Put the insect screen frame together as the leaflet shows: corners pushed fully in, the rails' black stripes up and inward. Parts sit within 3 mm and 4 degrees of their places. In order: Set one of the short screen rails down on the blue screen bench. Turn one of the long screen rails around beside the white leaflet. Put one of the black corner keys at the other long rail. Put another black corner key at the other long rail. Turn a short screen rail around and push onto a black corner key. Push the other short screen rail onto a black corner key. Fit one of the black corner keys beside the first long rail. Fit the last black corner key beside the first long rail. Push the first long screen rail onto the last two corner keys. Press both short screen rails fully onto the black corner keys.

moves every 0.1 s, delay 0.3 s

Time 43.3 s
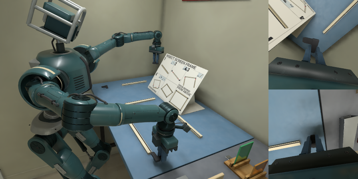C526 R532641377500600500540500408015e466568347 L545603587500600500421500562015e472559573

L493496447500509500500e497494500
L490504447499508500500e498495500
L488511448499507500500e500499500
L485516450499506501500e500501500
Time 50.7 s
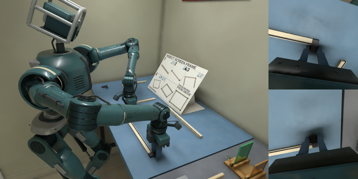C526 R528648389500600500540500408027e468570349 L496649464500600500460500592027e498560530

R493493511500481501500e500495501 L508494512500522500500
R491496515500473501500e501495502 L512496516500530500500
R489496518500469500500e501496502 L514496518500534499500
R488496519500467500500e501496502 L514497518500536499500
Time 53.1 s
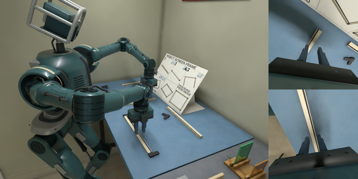C526 R510639415500600500592500539027e471565353 L526638508500600500560500420031e483565565

hold
hold
hold
hold
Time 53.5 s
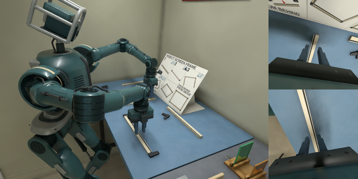C526 R510639415500600500592500539027e471565353 L529638511500600500540500408031e481567566

L504506500500501500500
L507512500e505500494
L506515500e505501494
L502515500e504505496
L500515501e502507499
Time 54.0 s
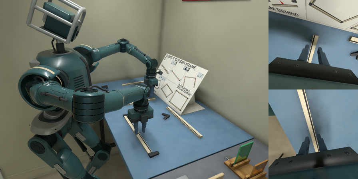C526 R510639415500600500592500539027e471565353 L530640511500600500540500408031e482567566

L500513500
L500510500
L500507500
hold
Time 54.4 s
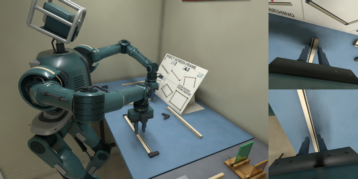C526 R510639415500600500592500539027e471565353 L531647511500600500540500408031e483569564

hold
L500502500500501500469
hold
hold
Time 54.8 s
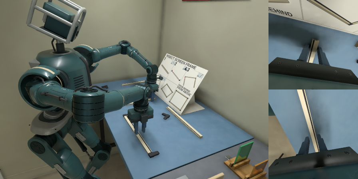C526 R510639415500600500592500539027e471565353 L531649511500600500540500408031e484570564

hold
L500500498
L500495498
L500488499
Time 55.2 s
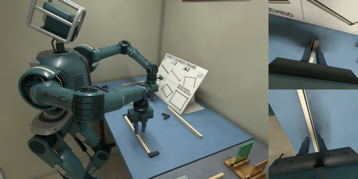C526 R510639415500600500592500539027e471565353 L531649512500600500539501408019e484570564

L500479500
L500476500
L500484500
L500495500
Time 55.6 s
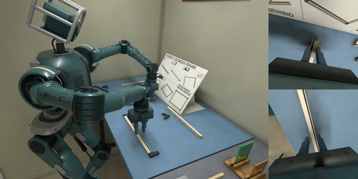C526 R510639415500600500592500539027e471566353 L531645511500600500539500408019e483569564

hold
hold
L500500500
hold
hold
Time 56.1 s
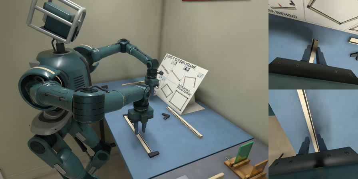C526 R510639415500600500592500539027e471565353 L531640511500600500539500408019e482567565

R500500500500500500504 L498500497500493500500
R501501500 L496500493500485500500
L494500489500478501500e504495494
L492500487500472501500e504495494
L491499486500469501500e504496494
L491500485500469501500e504497494
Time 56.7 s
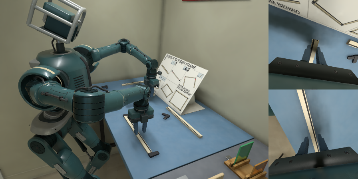C526 R510639415500600500592500539031e471566353 L530640509500600500553500415019e483567565

L492500485500469500500e504497494
L492500485499468500500e504496493
L491500485499468501500
L491501486500469501500
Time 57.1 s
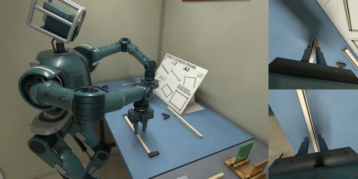C526 R510640415500600500592500539031e471566353 L526640503500600500586500448019e485565562

L491501486500469501500
L492500486499469501500
L492500485499468500500e505495490
L491501485500468500500e505493489
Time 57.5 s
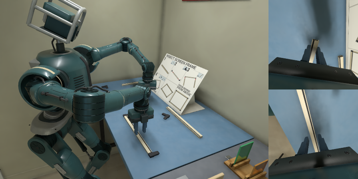C526 R510639415500600500592500539031e471566353 L523640496500600500600500495019e487564558

L491501485500469501500e505495489
L491500485500469501500
L492500485499469501500
L492501486499469500500
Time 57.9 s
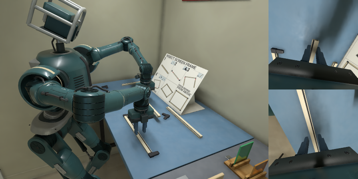C526 R510639415500600500592500539031e471566353 L519640490500600500591500542019e489562554

L491501486500468500500
L491501485500468501500e505494487
L491501485499469501500
L492501485499469500500
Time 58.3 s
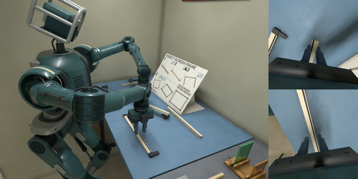C526 R510639415500600500592500539031e471566353 L516641483500600500560500580019e492561550

L491501486500469500500
L491501486500468501500e504496484
L491501485500468501500e503493486
L492501486500470501500
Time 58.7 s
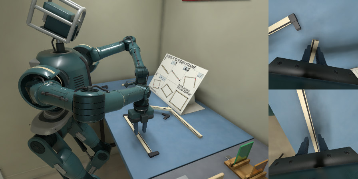C526 R510639415500600500592500539031e471565353 L512641476500600500516500599019e494559544

L494500489500477500500
L496500493499485500500
L498500497499492500500
hold
